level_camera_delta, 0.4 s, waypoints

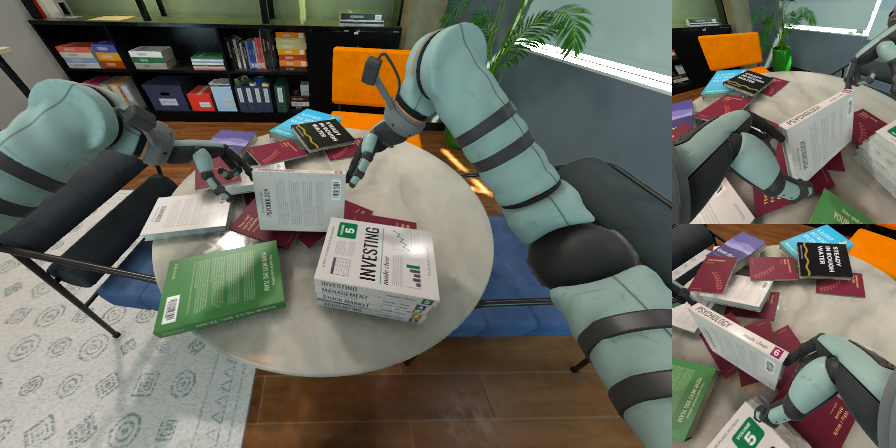R 30 250 341, -49 72 -49, -8 52 85, 41, tips 13 3 104, 11 76 105, 5 37 63. L -167 266 340, 60 74 -30, -31 -13 -94, 41, tips 13 -3 104, 12 -75 105, 5 -37 62. Base. Head -3 24. Camera 1146, 1 73 68, 100 -2 0

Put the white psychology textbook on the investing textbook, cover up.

R496486490499498502499t500500500i507497501m500500500 L504484488499502499501t501500500i505497500m500501501 B500500500 E501499
